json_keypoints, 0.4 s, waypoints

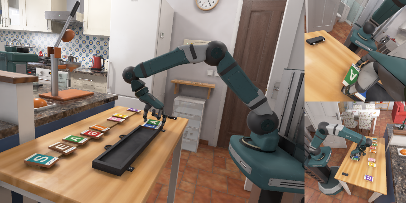R 500 -78 28, -5 -13 -99, -95 30 0, 49, tips 14 3 125, 15 88 126, 6 45 62. Camera 512 761 308, 1 -98 -22, -99 -3 10
{"arm": {"points": [505.7, -62.4, 146.8, 533.0, -88.2, 27.7, 467.4, -67.6, 28.1], "thumb": [14.5, 3.0, 124.6], "index": [15.0, 88.3, 125.5], "middle": [6.2, 45.1, 62.3]}}

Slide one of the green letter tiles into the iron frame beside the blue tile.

{"arm": {"points": [513.7, -37.1, 139.9, 532.5, -64.8, 21.6, 481.6, -48.9, 21.8], "thumb": [15.2, 12.5, 124.6], "index": [15.5, 78.9, 125.5], "middle": [6.2, 45.2, 62.2]}}
